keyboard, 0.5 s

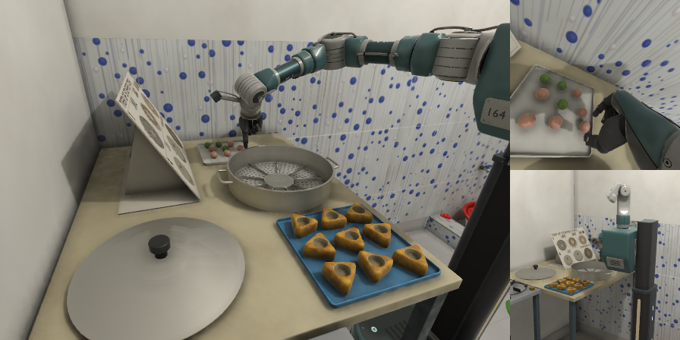R -22 343 906, 0 100 0, 1 0 100, 21, tips 15 22 125, 15 72 125, 6 44 75, -10 40 66, -21 39 59. Base. Camera 1194, 1 45 89, 100 -3 0

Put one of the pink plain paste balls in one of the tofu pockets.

> f6 w1 e6 x1
